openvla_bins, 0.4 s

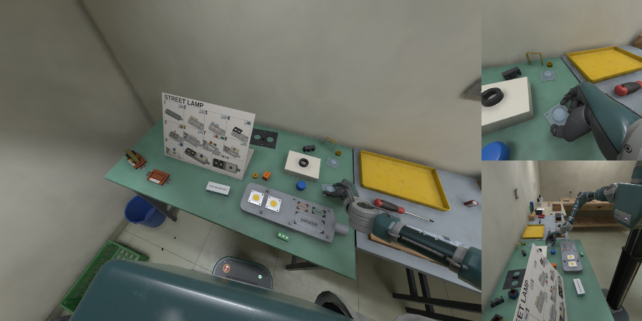R 389 122 694, -30 7 95, 85 -44 30, 29, tips 15 17 125, 15 77 125, 6 43 74, -10 40 66, -21 39 60. Base. Camera 1511, 0 -57 -82

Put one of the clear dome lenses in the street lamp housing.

128 128 128 128 128 128 52 128 134 128 128 124 128 128 128 128 128 128 128 128 128 128 128 128 128
